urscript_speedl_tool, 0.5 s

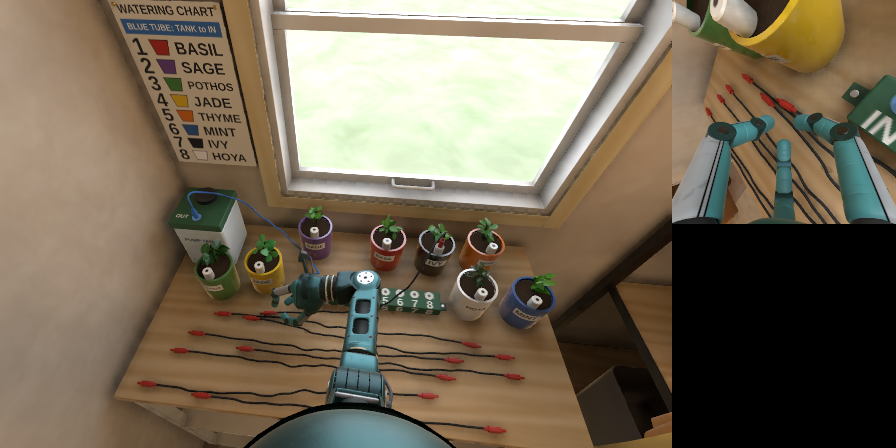R -135 772 398, -65 75 6, 75 66 -9, 28, tips 0 -22 153, 20 11 153, -20 11 153. Base. Head 6 48. Camera 838, 0 75 66, 100 0 0

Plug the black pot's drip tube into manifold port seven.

speedl(in_tool([0.007, 0.016, 0.037, -0.02, 0.00, 0.03]), a=5)
rq_move(207)
set_thumb([0.000, 0.000, 0.000])
set_index([0.000, 0.000, 0.000])
set_middle([0.000, 0.000, 0.000])
set_base([0.000, 0.000, 0.000])
set_head([0.00, 0.00])
